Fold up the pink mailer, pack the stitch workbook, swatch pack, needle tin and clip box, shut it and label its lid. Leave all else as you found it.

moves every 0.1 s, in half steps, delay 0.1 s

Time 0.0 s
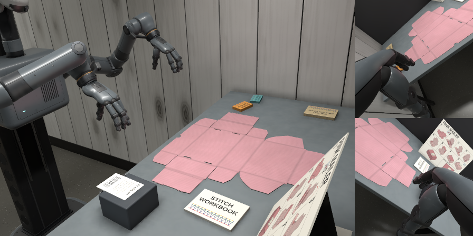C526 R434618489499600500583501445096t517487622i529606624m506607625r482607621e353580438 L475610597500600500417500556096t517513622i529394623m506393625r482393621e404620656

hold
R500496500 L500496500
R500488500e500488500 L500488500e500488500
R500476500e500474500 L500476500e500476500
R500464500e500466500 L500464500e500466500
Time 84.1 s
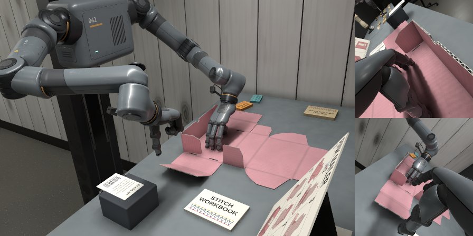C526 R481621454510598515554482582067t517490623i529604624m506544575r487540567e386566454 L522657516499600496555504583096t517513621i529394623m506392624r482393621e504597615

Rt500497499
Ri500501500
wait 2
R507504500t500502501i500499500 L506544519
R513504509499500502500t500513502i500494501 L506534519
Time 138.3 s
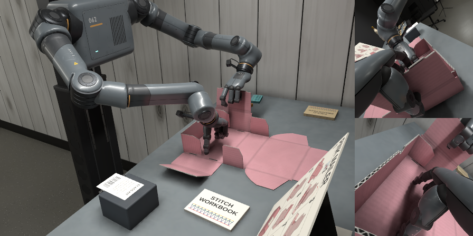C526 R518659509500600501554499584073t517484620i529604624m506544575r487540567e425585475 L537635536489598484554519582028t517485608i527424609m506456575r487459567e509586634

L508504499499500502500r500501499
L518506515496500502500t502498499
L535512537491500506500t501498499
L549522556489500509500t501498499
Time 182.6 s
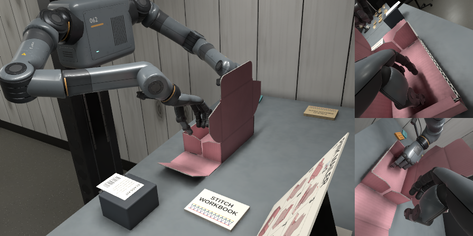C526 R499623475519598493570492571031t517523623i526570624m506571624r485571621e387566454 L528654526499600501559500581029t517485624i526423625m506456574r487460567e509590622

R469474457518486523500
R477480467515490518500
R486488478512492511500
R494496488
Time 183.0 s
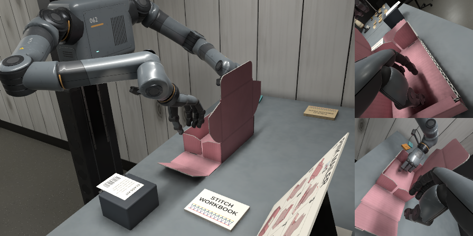C526 R493619468507600506565491576031t517523623i526570624m506571624r485571621e389564453 L528654526499600501559500581029t517485624i526423625m506456574r487460567e509590622

hold
R500500500499500502500
hold
hold
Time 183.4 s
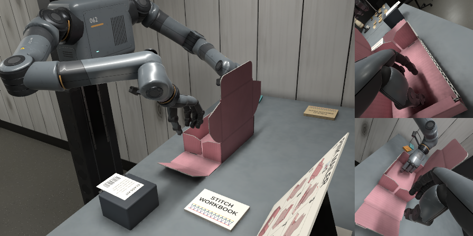C526 R493619468506600506564492576031t517523623i526570624m506571624r485571621e390564453 L528654526499600501559500581029t517485624i526423625m506456574r487460567e509590622

L500506500
L500512500
L500514500
L500514500
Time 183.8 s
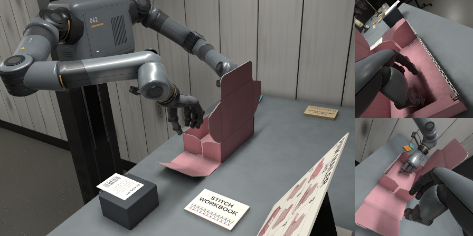C526 R493619468506600506564492576031t517523623i526570624m506571624r485571621e390564453 L528656526499600501559500581029t517485624i526423625m506456574r487460567e509590622

L500514500
R500500500 L499518502
L500524503i500499501
L500526503i500498501
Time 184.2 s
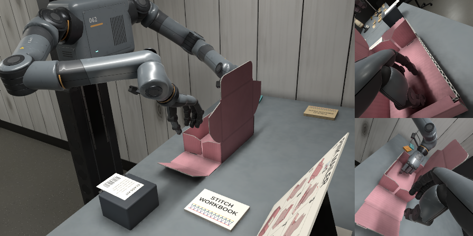C526 R492618468506600506564492576031t517523623i526570624m506571624r485571621e390564453 L528657525499600500559500581030t517487623i526424624m506456574r487460567e509590621

L502528504t499498500
Li500497501
Lt499497500i500496501
hold
Lt499496500i500495501
Rt500496501i501505501m500496498r500499500
Rt500485503i502517503m500484487r501487493
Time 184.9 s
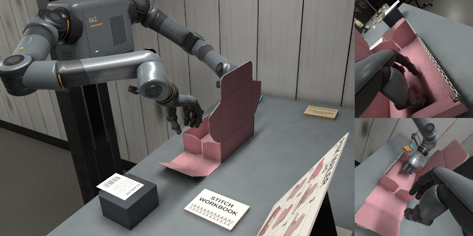C526 R492618468506600506564492576031t517523623i526570624m506571624r485571621e390564453 L528657525499600500559501581029t517486623i526424625m506456574r487460567e509591621

Rt500473501i502524502m500475470r502472475 Li500495501
Rt500470498i503528498m500477461r502472460 L500528503t499496500i500494500
Rt500478496i502519496m500489469r501483457
Rt500488497m500498480r500495473 Lt499495501
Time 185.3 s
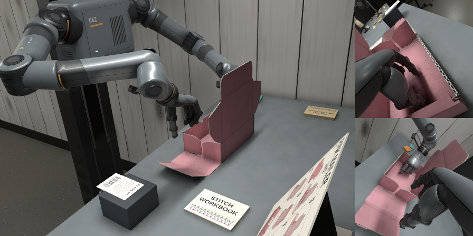C526 R492618468506600506564492576060t517495624i528599626m506544589r487542589e390564453 L528657526499600500559501581029t517486623i526424625m506456574r487460567e509591621

Rm500500491r500500486 Lt499496500i500494501
Rm500500495 Lt499496500
Rr500500496 Lt499496500
Rr500500498 L500532503
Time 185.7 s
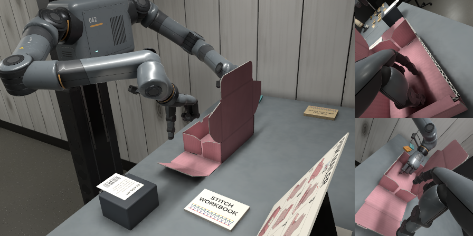C526 R492618468506600506564492576070t517487622i529605623m506544576r487540568e390564453 L528657526499600501559500581029t517485624i526423625m506456574r487460567e509590621

hold
hold
Li501494501
hold
hold
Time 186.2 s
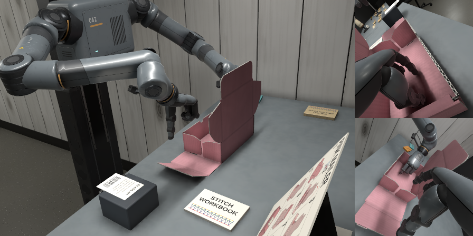C526 R492618468506600506564492576070t517487622i529605623m506544575r487540567e390564453 L528657526499600500559500581029t517485624i526423625m506456574r487460567e509590621

hold
Li501493501
hold
hold
Lt498496499
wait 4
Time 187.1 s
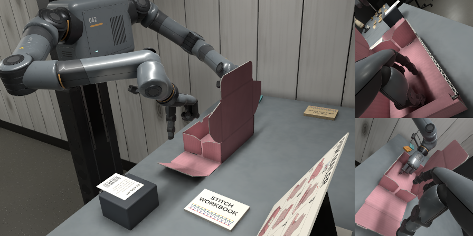C526 R492618468506600506564492576070t517487622i529605623m506544575r487540567e390564453 L528657526499600500559501581029t517485623i526423625m506456574r487460567e509591621

hold
Lt498496500i501492501
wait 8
Li501492500
hold
hold
hold
hold
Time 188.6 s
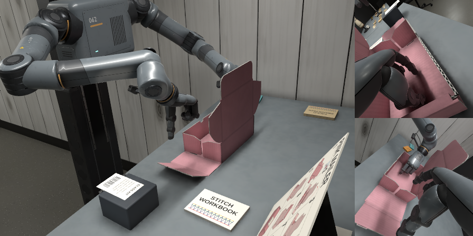C526 R492618468506600506564492576070t517487622i529605623m506544575r487540567e390564453 L528657526499600500559500581029t517485623i526422625m506456574r487460567e509591621

Lt498497501
hold
hold
hold
Lt497498500
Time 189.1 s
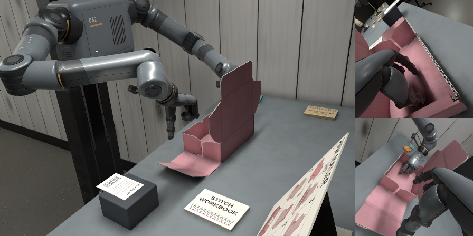C526 R492618468506600506564492576070t517487622i529605623m506544575r487540567e390564453 L528657526500600501559499581028t517484624i526422625m506456574r487460567e509590621

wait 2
Lt497498499
R503506495t500503501i499492502 Li501493501
R500514490504500498500t500508502i499486502
R493528483506500495500t500511502i498484498
R483550469510500492500t500510501i499488495 Lt497498500
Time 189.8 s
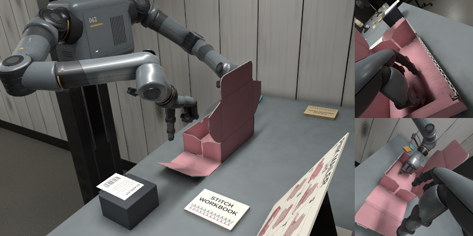C526 R491621467508599508564489576057t517494624i528591625m506544575r487540567e388565454 L528657526499600500559500581029t517485623i526422625m506456574r487460567e509591621

R474568460514498490500t500510498i499490488
R471580458515498489500t500510493i499489486
R473580462516498487500t500511488i500496493
R483578471515496489500t500512486i500496495 Lt497498500
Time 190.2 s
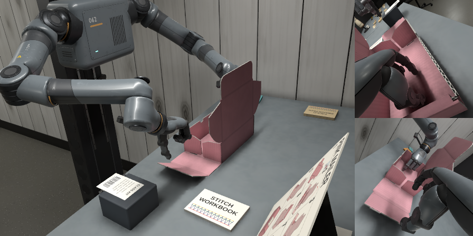C526 R485634460516597517562477575038t517506620i527578612m506544575r487540567e385571456 L528657526499600500559500581029t517485624i526423625m506456574r487460567e509591621

R495574487515496489500t500507496i500498499e520540517
R504568498514496490500t500507503i499490496m500500498r500500498
R509562504513496492500t500501497i500499499m500500499r500500501
R518552515509498494500t501503497i500496498r500500499 Li501492502
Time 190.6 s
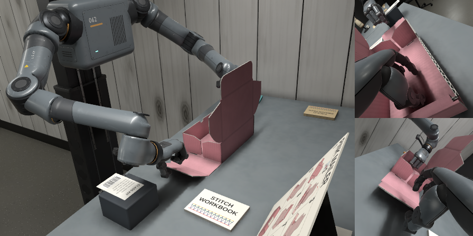C526 R484650459524592530556462573024t517517614i526572608m506544574r487540566e390583461 L528657526499600500558500581029t517485624i526423625m506456574r487460567e509591621

R528540527505498496500t501510494i500493498m500500497r500500498
R532526537504498498500t500499497i500503501m500500501r500500501 Li501491501
R535514544503500500500r500500501
R534498546 Lt499499500i501490500
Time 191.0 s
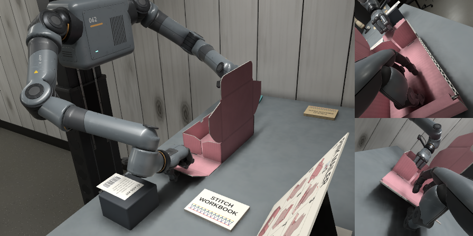C526 R490655468526591533554458572023t518519608i526573609m506544574r487540566e395587465 L528656526498600499559501581028t515484623i526423626m506456574r487460567e509591621

R532482542
R528466537496500502500e493482485 Lt500499500
R529454532494500505500
R531452532493500507500 Lt500499500
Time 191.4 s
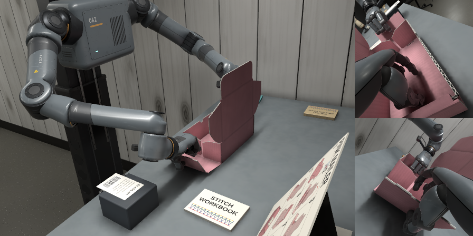C526 R495648476524592531555461573027t517516608i527576609m506544575r487540566e394584462 L528657526499600500559501581028t515484623i526423625m506456574r487460567e509591621

R534456536493500507500 Li501490500
R536460542493500507500 Lt501500500
R540470550493500507500t500503499 L499532502
R546482557493500507500t500504499
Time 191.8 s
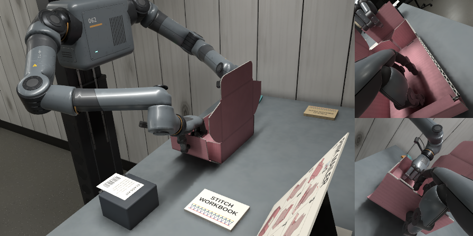C526 R501638483519595523558470576030t517513608i527576609m506544575r487542566e397579460 L528657525499600500559500581029t516486623i526424625m506456574r487460567e509591621

R548492561493500507500t500505499 L500532503i501488501
R542500552494500505500e541492504
R532502535497500505500r500498501 Lt502499501
R518504515t500503500
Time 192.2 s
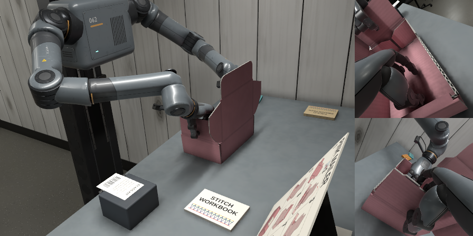C526 R509636494514597517558478578027t517516608i527576609m506544575r487541566e405577460 L528657526499600500559501581028t516484623i526422625m506456574r487460567e509591621

R507504500500502500500
R498508486t500504499r500499501
R485510470505500496500
R466518444509500494500 Lt502501500
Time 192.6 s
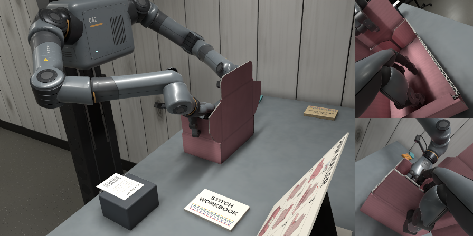C526 R507636492515597518558477578026t517517607i527576609m506544575r487540567e403577460 L529657526499600500559501581028t516483624i526421625m506456574r487460567e509591621

R453526428512500494500
R448528422513500492500t500501500 Li501492500
R447524419513500492500t500499501r500501499e455506498
R449504423508502496500t500498501 Lt502502501
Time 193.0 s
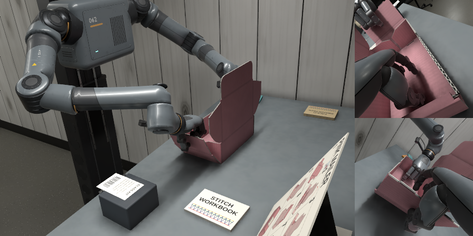C526 R496640477521594526557466575024t517519607i527576609m506544575r487539567e392579459 L528657526499600500559501581029t517484623i526421625m506456574r487460567e509591621

R455480429 L498532503i501492501
R462458439495504507500t500498500
R470444449489506512500 Li501493501
R475438458484508516500
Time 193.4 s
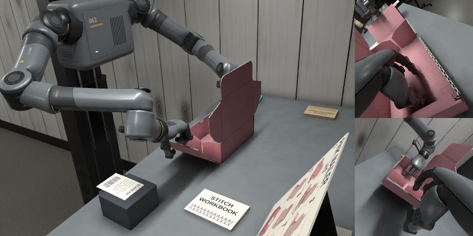C526 R486632463519596523560470574027t517517608i527576609m506544575r487540566e384573456 L528657525499600500559501581029t517485624i526422625m506456574r487460567e509591621

R483442466481508516500
R490458476484508516500
R496476485489506512500e496468492
R501490491e498480496 Li501493500
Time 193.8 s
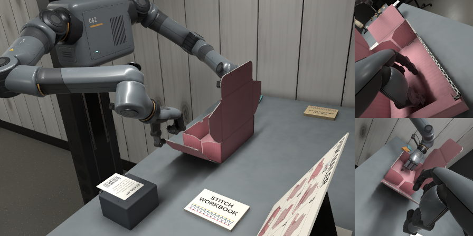C526 R482621458510599510567486573027t517516608i527576609m506544575r487540566e380563454 L528656525499600500559501581029t517485624i526422625m506456574r487460567e509591621

hold
Lt502502500
hold
hold
Lt502501500
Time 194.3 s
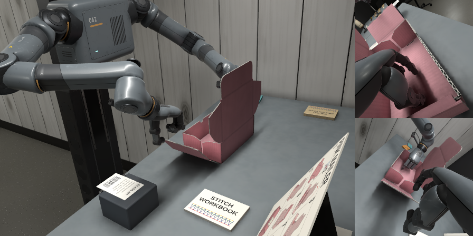C526 R482621458510599510567486573027t517516608i527576609m506544575r487540566e380562453 L528657525499600500559500581029t517485623i526422625m506456574r487460567e509590620

R507504497
R508506496 Li501494501
hold
hold
hold
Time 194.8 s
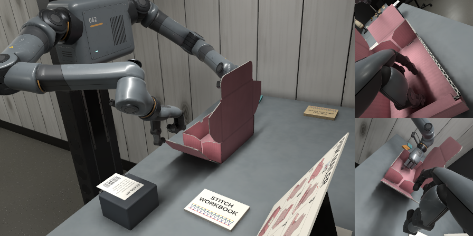C526 R482621458510599510567486573027t517516608i527576609m506544575r487540566e380562453 L528657525499600500559501581030t517485623i526422625m506456574r487460567e509591621

Ri500501501
Rt500496506i500506508
Rt500487514i501517515 Lt502500501
Rt500476514i502521513
Rt500476508i502521506
Li500495501
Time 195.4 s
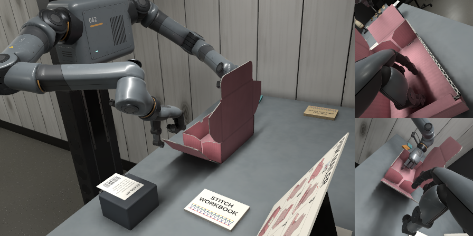C526 R482621457510599510567486573054t517499622i528597624m506544575r487540566e380562453 L528657525499600500559501581029t517485624i526422625m506456574r487460567e509590620

hold
Rt500497500i500501500
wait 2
R505504496
R500510490498500503500t500506502i499495501
